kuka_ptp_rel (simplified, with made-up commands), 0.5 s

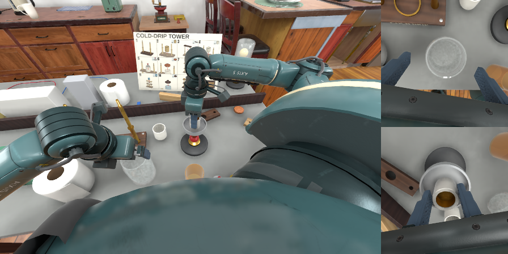R joints 58 67 -58 127 -98 99 -166, 355 -276 162, 0 0 -100, -66 75 0, 43. L joints 67 17 -73 122 -122 99 55, 361 -25 176, 26 -20 -94, -63 -78 -1, 110. Torso joints 496. Base. Head -38 50. Camera 90 -47 540, 51 -39 -77, -61 -79 0

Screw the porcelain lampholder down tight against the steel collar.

R: PTP_REL {A1 -0.10, A2 -0.03, A3 0.11, A4 -0.13, A5 0.19, A6 0.25, A7 3.07}
R: GRIP(0.0)
L: PTP_REL {A1 0.01, A2 -0.06, A3 -0.02, A4 -0.07, A5 -0.01, A6 0.01, A7 0.00}
